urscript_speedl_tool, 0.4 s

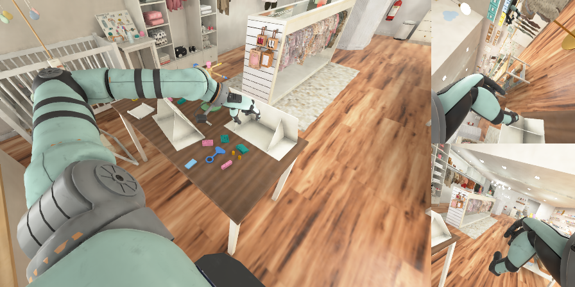R 487 310 108, -9 81 58, 67 -38 64, 22, tips 13 15 90, 14 63 91, 6 36 62. L 92 342 434, 35 91 22, -93 33 14, 28, tips 12 -11 105, 13 -67 105, 5 -37 62. Base. Head 42 44. Camera 750, -2 72 70, 100 3 0

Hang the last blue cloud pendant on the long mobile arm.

speedl(in_tool([-0.005, 0.000, -0.002, 0.00, 0.01, 0.00]), a=5) # right
rq_move(183) # right
set_thumb([0.000, 0.000, 0.000]) # right
set_index([0.000, 0.000, 0.000]) # right
set_middle([0.000, 0.000, 0.000]) # right
speedl(in_tool([0.003, -0.006, 0.000, -0.01, 0.00, 0.00]), a=5) # left
rq_move(165) # left
set_thumb([0.000, 0.000, 0.000]) # left
set_index([0.000, 0.000, 0.000]) # left
set_middle([0.000, 0.000, 0.000]) # left
set_base([0.000, 0.129, -0.022])
set_head([0.00, 0.00])
